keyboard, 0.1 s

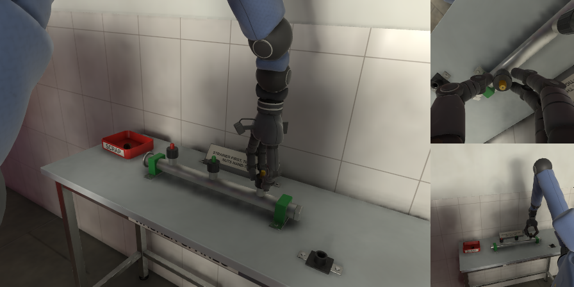R 136 390 695, 0 100 -1, -21 1 98, 32, tips 0 -29 177, 15 26 178, -15 26 178. Base. Camera 1293, 1 40 92, 100 -4 0

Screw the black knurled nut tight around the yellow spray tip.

> d1 q11 z3
